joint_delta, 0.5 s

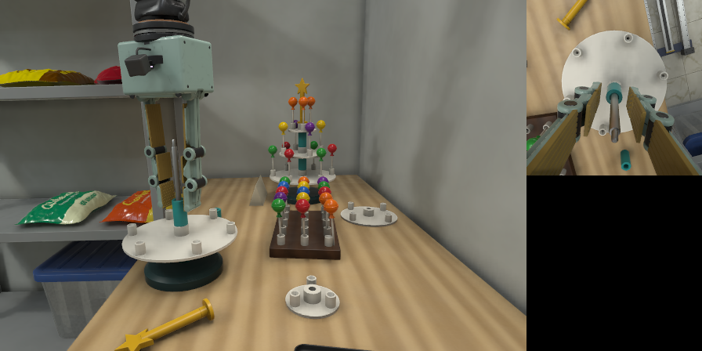R joints 32 48 107 0 24 -8, 668 -393 142, 0 0 -100, 41 91 0, 41. Torso joints 221. Base. Camera 125 -542 296, 97 1 -23, 0 -100 -3

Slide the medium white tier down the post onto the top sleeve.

R498489489496520513501 B500500500
